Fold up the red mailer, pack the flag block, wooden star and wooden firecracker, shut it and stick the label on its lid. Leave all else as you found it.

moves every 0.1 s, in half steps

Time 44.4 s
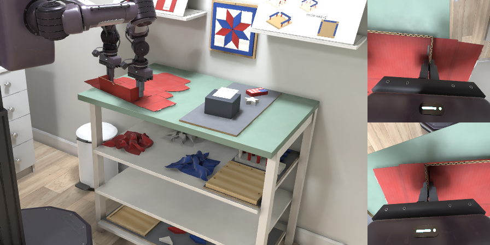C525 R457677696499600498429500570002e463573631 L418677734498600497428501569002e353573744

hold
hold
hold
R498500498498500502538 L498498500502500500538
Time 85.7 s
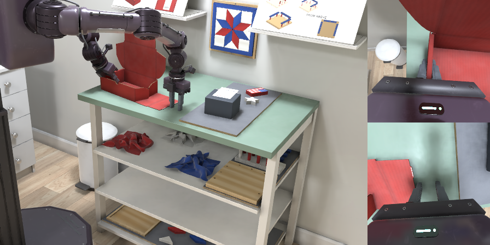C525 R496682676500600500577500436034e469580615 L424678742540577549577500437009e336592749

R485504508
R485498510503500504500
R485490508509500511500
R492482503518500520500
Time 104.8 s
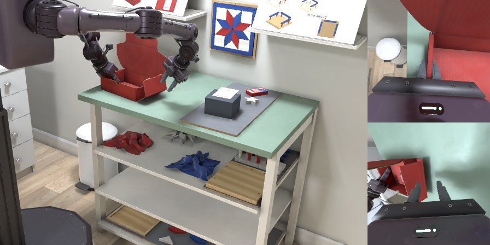C525 R483665693456583535565556448040e470580610 L424679743539578548578500437009e337592749

R460518529512500514500
R456506531509500509500
R454496533505500507500
R454492535505500507500
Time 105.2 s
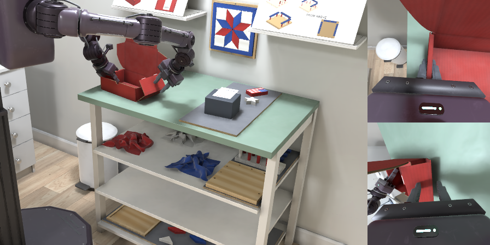C525 R474667700450576540560564452040e469585611 L424679743539578548578500437009e337592749

R454494533505500505500e499506512
R456498531505500505500
R458502529504502502500
R469508522504510480500
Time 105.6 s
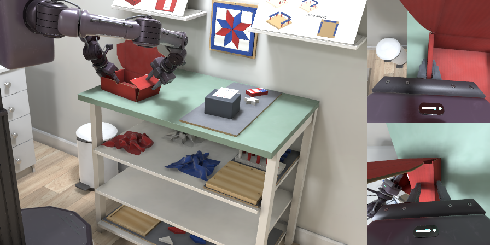C525 R465667707448573543557568454041e469587612 L424679743539578548578500437009e337592749

R486510514505518456500
R495510507506522446500
R497510508507522444500
R499508508509522443500e501498488
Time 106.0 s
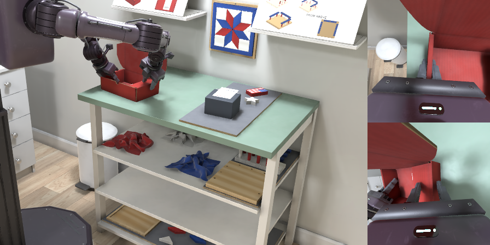C525 R464668709485584552571545447041e470588602 L424679743539578548578500437009e337592749

R499510508509520443500
R499508506509516443500
R499508506508512447500
R500506504506508468500
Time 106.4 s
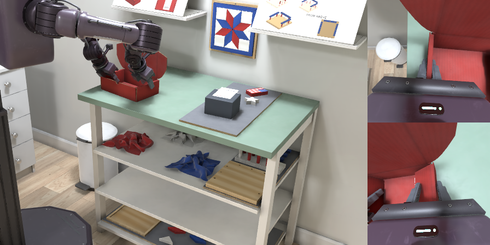C525 R464669711528577557577517439041e470589603 L424679743539578549578500437009e337592749

R498506500501502490500
hold
hold
R505512495495500493490
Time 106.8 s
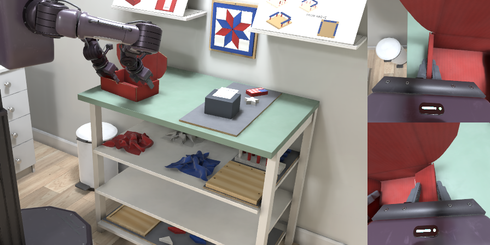C525 R464669711532575557577514438041e470589604 L424679743539578549578500438009e337592749

R509520489489500489490
R514522488488500486468e497496526
R514522488488500486500e497498526
R511512491491500491500
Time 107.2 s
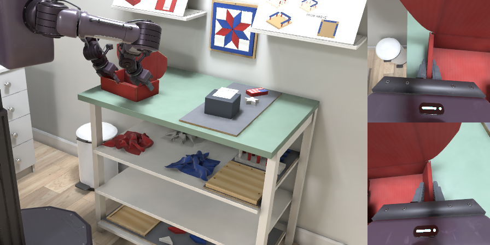C525 R465673710539576552578503437020e469589608 L424679743539578548578500437009e337592749

R507510493
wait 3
R507508493
R507506493
R507504493
hold
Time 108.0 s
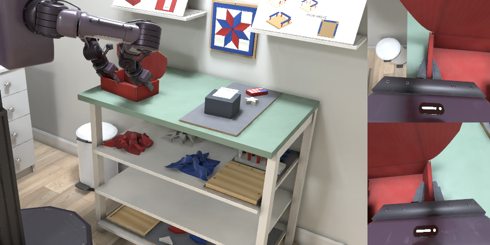C525 R465673710539576552578503438020e469589608 L424679743539578548578500437009e337592749

R507502493
R507500491
hold
hold
hold
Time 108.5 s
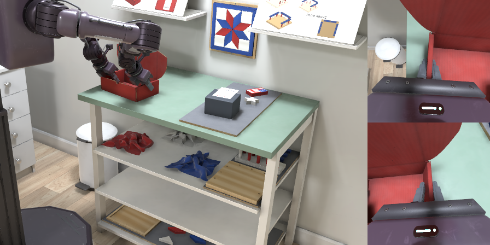C525 R465672709539576552578503437020e469589608 L424679743540578548578499437009e337592749

hold
R504502497494500497517
R500502498
R498502500
R494502501
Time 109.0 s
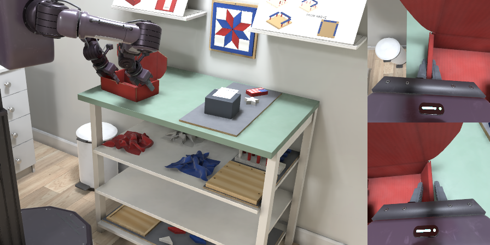C525 R465672709540576551578501437036e469589608 L424679743539578548578500437009e337592749

R491500505
R493504505496500500500
R496512502489500505500
R498522500482500512500
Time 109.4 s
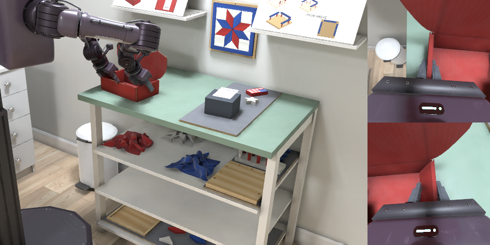C525 R464674710538580547578500438037e468590611 L424679743539578548578500437009e337592749

R498528500478502515500
R498528498480502516500
R498516498487500510497
hold
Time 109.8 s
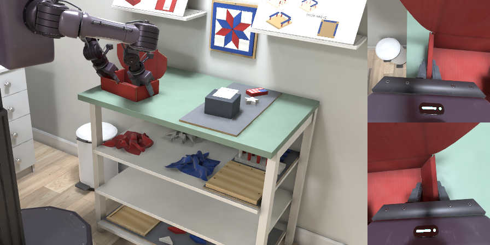C525 R464679710530588536578500437037e467592617 L424679743539578548578500437009e337592749

hold
hold
hold
hold
hold
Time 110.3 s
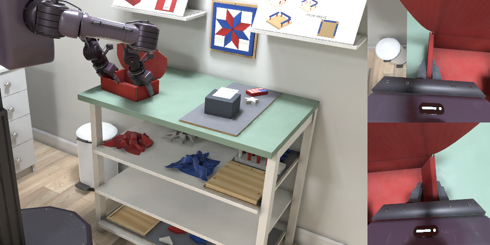C525 R464679710530588536578500437034e466592617 L424679743539578548578500437009e337592749

R498498500500500500490
R498498500500500500490
R498500502500500498490
R498500502500500498490
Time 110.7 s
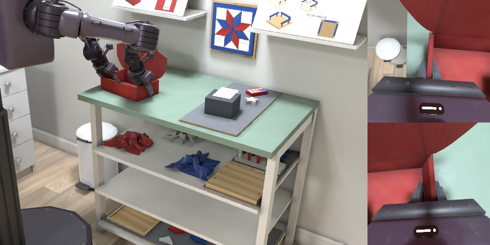C525 R464679710529588537578500437029e467592617 L424679743539578548578500437009e337592749

R498500502500500498490
hold
R496500500
R496500500498502498490
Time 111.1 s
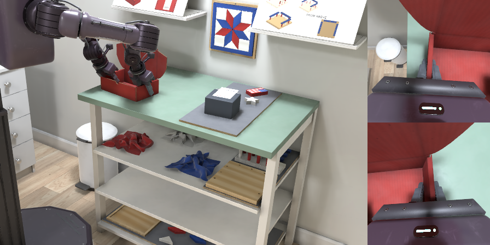C525 R464679710529588538578501437026e467592616 L424679743539578549578500437009e337592749

R498500498496500498490
R502500496498500498490
R507502493498500496490
R509502489497500496490e502492502
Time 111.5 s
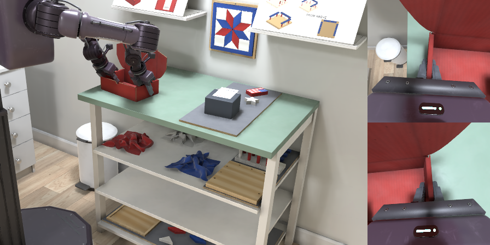C525 R465678710528588538578502438018e467592615 L423679743539578548578500437009e337592749

R509500489497502496490
R507500493497502496492
hold
hold
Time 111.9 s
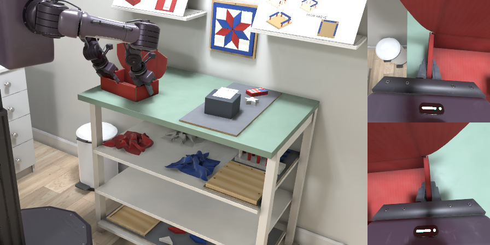C525 R466678709529588538578501437011e467591615 L424679743539578548578500437009e337592749

hold
R502502496498500498497
hold
hold
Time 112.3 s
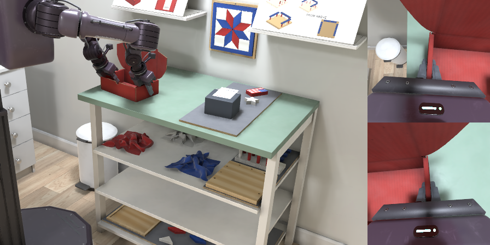C525 R466678709529588537578500438010e467591615 L424679743539578548578500437009e337592749

hold
R502500498
hold
hold
R502500498505502495500
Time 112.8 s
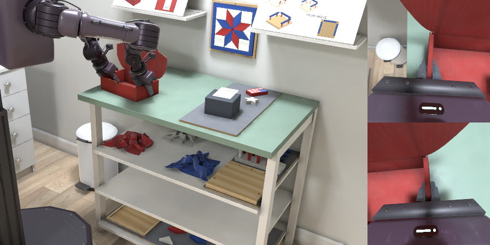C525 R466678709530588537578500438010e467591615 L424679743539578548578500437009e337592749

R500498498514502488500
R500498498520500484500
R498498498522500483500
R495506495516500486500
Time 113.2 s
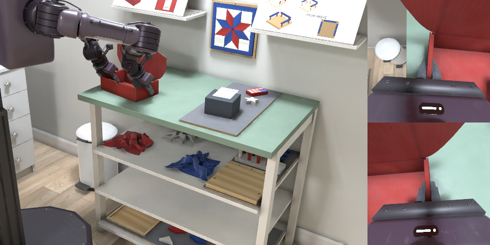C525 R467678709539579548577500437010e468592610 L424679743540578548577500436009e336592749

R495516495
R493526493
R493534493
R493536493
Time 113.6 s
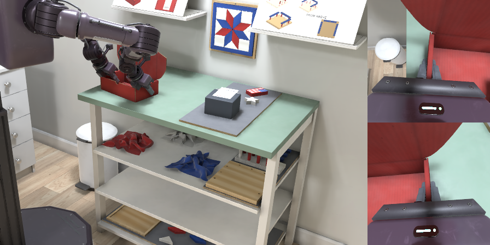C525 R467678709541576550577500436010e468593609 L424679743540578548577499437009e337592749

hold
R495520493e500502502
R495504493e502494498
R495498495
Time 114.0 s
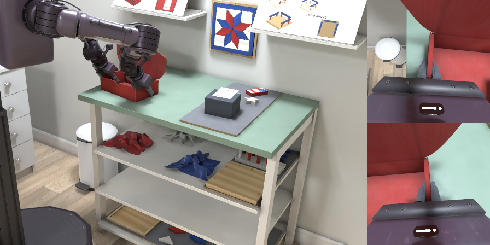C525 R467678709540578548577500437010e468592610 L424679743540578548577499437009e337592749

hold
hold
R494498497
R494498497
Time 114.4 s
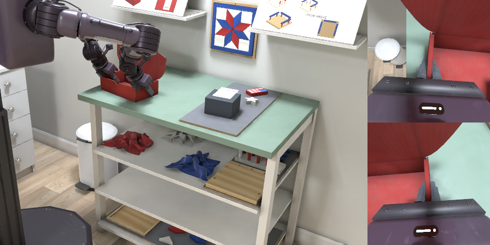C525 R467678709541577549577500436010e468592610 L424679742540578548577499436009e336592749

R493498487502502498500 L500504500502502500500
R489498475502508498500 L505502495502508500500
R488496466502512498500 L507502489500510500500
R488496464502512498500 L508502487500510500500
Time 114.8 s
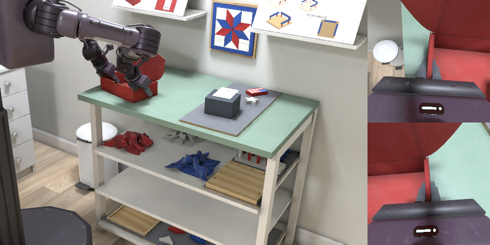C525 R465678704544578546572500431010e468593607 L425679741543578545573500431009e336591749

R491496475502506496500 L505500493502506500500
L500500498502502500500
R497498496502498498500
hold
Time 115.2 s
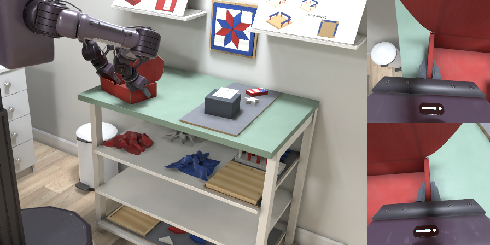C525 R464678701546577544569500428010e468594606 L426678739545578543569500428009e336590749

hold
B500497502
B501490508
B503480517
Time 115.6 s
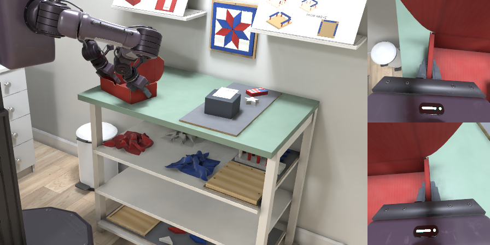C525 R465678701545577545571500429010e470594606 L426678739545578544571500429009e336590748

B504471525
L504502498 B505463532
R502498496 B507456539
B509449544
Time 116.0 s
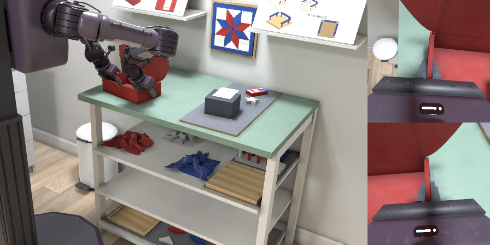C525 R471678703540577550578500437010e484594608 L427678736539578549578500437009e337590737

B510444548
B510441552
B510439554
B511438555
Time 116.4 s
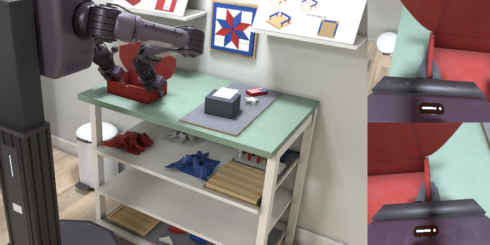C525 R479678707531577555587500451010e506594616 L431678733531578554587500450009e341590719

B511438555
B511440553
B510443550
B509447547
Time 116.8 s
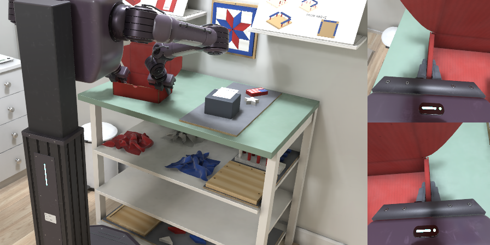C525 R486678712522577560594500465010e528594627 L434678730522578559594500465009e348590702

B508453542
B506459536
B505467528
B504476521
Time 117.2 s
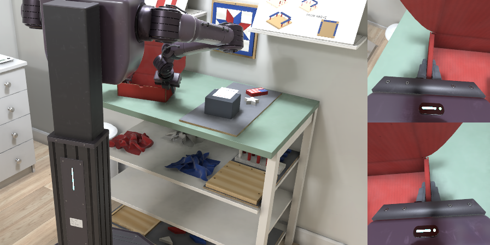C525 R490678716516577562597500475010e542594637 L437678729515578561597500475009e354590691

B502485514
B500493506
hold
hold
